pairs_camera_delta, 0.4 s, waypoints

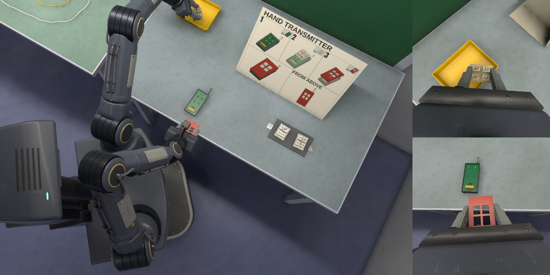R -67 -33 1315, 26 -39 88, 91 41 -8, 56. L -39 -528 1405, 58 9 81, 16 96 -22, 41. Base. Camera 1348, 0 -21 -98

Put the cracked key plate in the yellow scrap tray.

R: position x=+0 y=+0 z=+0 grip=-10 | L: position x=-1 y=-34 z=+57 rotation rx=+0.5 ry=-0.7 rz=-5.3 grip=+20 | base forward=+0 left=+0 turn_left=+0.0
